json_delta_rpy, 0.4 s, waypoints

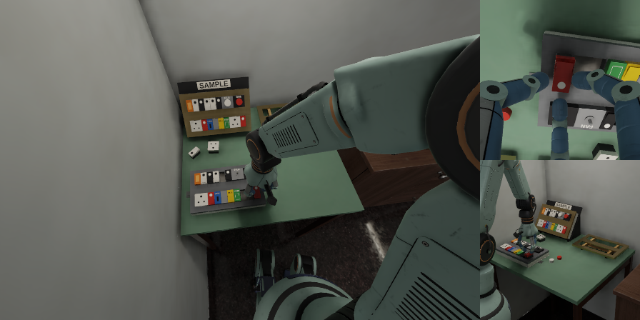R 281 192 81, -1 0 -100, 12 99 0, 29, tips 0 -22 147, 20 12 146, -19 11 147. Base. Camera 41 219 666, 50 7 -87, 13 -99 0

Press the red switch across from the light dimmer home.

{"arm": {"position": {"x": -4.8, "y": -7.8, "z": -7.0}, "rotation": {"roll": 0.5, "pitch": 4.0, "yaw": 22.2}, "grip": 0.10, "thumb": {"thumb_x": 0.0, "thumb_y": 7.8, "thumb_z": -2.0}, "index": {"index_x": -7.9, "index_y": -4.7, "index_z": -2.4}, "middle": {"middle_x": 9.4, "middle_y": -4.9, "middle_z": -3.5}}, "base": {"forward": 0.3, "left": 0.4, "turn_left": 0.0}}
